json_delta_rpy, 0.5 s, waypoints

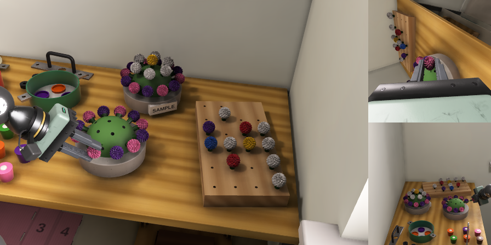R 413 -38 122, 31 -68 -67, -34 57 -74, 24. Camera -218 -307 736, 78 9 -62, 14 -99 4

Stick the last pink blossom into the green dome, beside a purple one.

{"arm": {"position": {"x": -2.6, "y": 3.7, "z": -20.0}, "rotation": {"roll": 2.2, "pitch": -3.1, "yaw": -3.2}, "grip": 0.19}}
